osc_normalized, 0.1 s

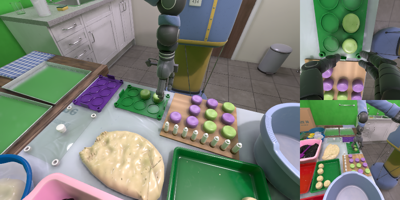R 636 -120 71, 1 0 -100, -99 10 -1, 53, tips 0 -39 177, 15 37 178, -15 37 178. Camera 1119 -45 520, -66 -20 -72, -27 96 -2

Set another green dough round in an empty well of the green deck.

[-0.007, 0.151, -0.002, -0.001, -0.001, 0.070, 0.30, 0.000, 0.000, 0.000, 0.000, 0.000, 0.000, 0.000, 0.000, 0.000]
